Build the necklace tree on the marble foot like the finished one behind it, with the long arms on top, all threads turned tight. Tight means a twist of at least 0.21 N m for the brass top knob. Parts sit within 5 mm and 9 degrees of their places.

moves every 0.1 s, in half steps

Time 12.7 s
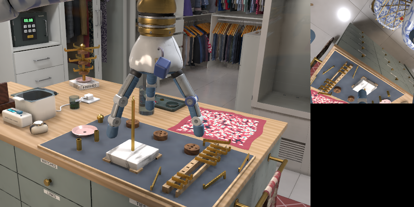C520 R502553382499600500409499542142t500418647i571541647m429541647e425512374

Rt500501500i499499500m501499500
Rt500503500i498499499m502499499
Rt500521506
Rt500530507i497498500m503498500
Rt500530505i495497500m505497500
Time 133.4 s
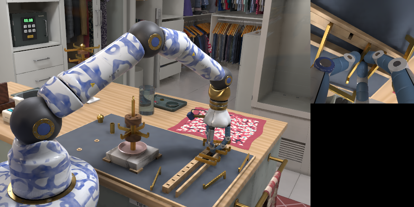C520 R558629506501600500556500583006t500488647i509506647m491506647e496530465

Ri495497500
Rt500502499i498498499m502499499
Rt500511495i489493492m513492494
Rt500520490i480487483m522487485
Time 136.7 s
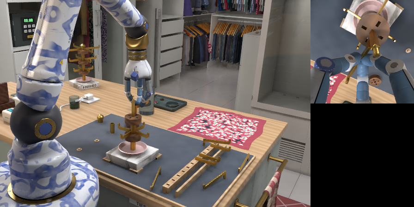C520 R492590507504600500417504556000t500490646i505504645m495504645e455492443

R500510500
R500510500
R500510500
R500510500
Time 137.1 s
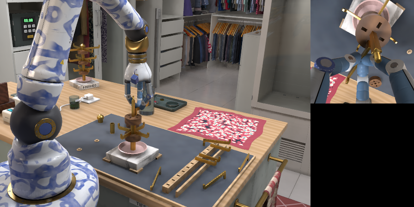C520 R492592507504600499417504556000t500490646i505504645m495504645e455492444

R500510500
R500510500
R500510500
R500508500
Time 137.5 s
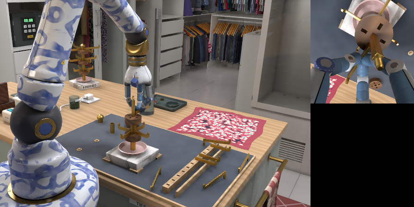C520 R492595507504600499417504556000t500490646i505504645m495504645e456493444

R501506498
hold
R500500500
hold
R500500500
hold
Rt500514492i484490488m516490488
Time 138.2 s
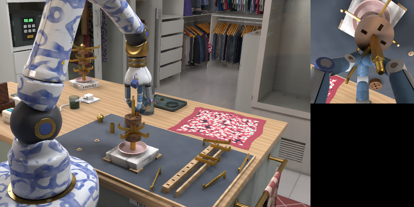C520 R492595507504600499417504556000t500490646i505504645m495504645e457493445

Rt500502499i497498499m503498499
Rt500499500i501500500m499500500
Rt500499500i501501500m499501500
Rt500499499i501501499m499501499
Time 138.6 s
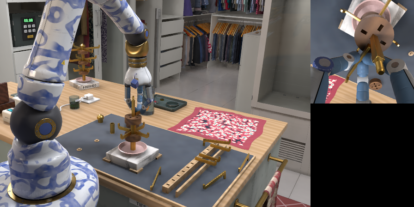C520 R492595507504600500417504556004t500487647i507505646m493505646e457493445

Rt500498499i502501499m498501499
Rt500494500i507503500m494503500
Rt500494500m493503501
Rt500497500i506502501
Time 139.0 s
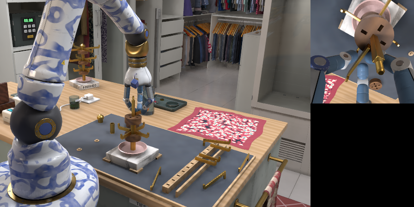C520 R492595507504600500417504556015t500482646i512508646m488508646e457493445

hold
Ri503501501
Rm499500500
R500492500
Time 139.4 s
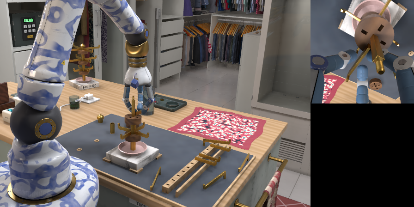C520 R492595507504600499417504556019t500482646i514509646m485509646e456493445

R501472502i503501500
R514460509500510500500i501500500
R544466520502532501500
R573488520503552503500
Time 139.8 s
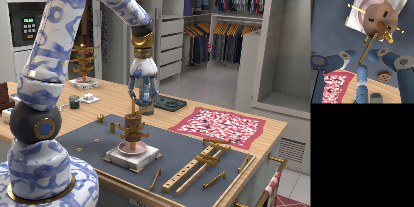C520 R498588510504600500427503569020t500482646i516509647m485509646e457493445

R591520503503568503500
R596544479504576501500
R589558462502576501500
R584562452502574501500
